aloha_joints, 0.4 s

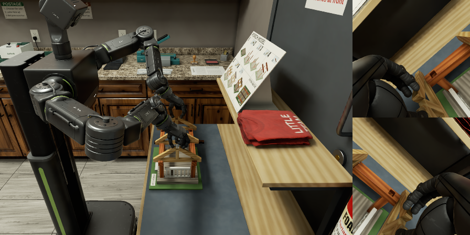R joints 89 47 -103 123 45 -74 86, 490 -129 231, 0 0 -100, 100 1 0, 27, tips 12 19 104, 20 57 105, 5 61 105, -8 34 52, -18 33 47. L joints 111 36 -127 123 49 -62 103, 488 113 232, 0 0 -100, -100 -1 0, 28, tips 13 -19 104, 20 -60 106, 5 -60 105, -8 -34 56, -18 -33 50. Torso joints 749. Base. Camera 481 -918 812, 0 87 -50, 100 0 0
[1.933, 0.630, -2.220, 2.146, 0.854, -1.081, 1.794, 0.34, 0.013, -0.019, 0.104, 0.020, -0.060, 0.106, 0.005, -0.060, 0.105, -0.008, -0.034, 0.056, -0.018, -0.033, 0.050, 1.560, 0.815, -1.790, 2.153, 0.778, -1.290, 1.501, 0.33, 0.012, 0.019, 0.104, 0.020, 0.057, 0.105, 0.005, 0.061, 0.105, -0.008, 0.034, 0.052, -0.018, 0.033, 0.047, 0.749, 0.000, 0.000, 0.000]

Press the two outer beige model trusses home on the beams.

[1.923, 0.624, -2.222, 2.134, 0.854, -1.073, 1.790, 0.16, 0.012, -0.022, 0.104, 0.020, -0.059, 0.105, 0.006, -0.057, 0.105, -0.008, -0.033, 0.055, -0.017, -0.033, 0.050, 1.552, 0.815, -1.795, 2.144, 0.772, -1.279, 1.499, 0.14, 0.014, 0.027, 0.103, 0.019, 0.055, 0.105, 0.005, 0.057, 0.105, -0.008, 0.034, 0.051, -0.018, 0.033, 0.047, 0.748, 0.000, 0.000, 0.000]
